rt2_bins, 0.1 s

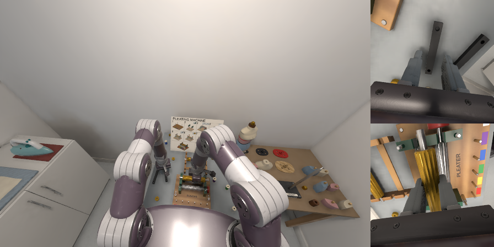R 348 -26 130, 2 -1 -100, -100 0 -2, 26. L 414 195 53, 0 0 -100, -34 94 0, 36. Base. Camera 24 9 920, 72 7 -69, 10 -100 0

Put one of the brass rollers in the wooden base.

0 124 129 122 129 129 128 220 128 128 128 128 128 128 156 128 128 128
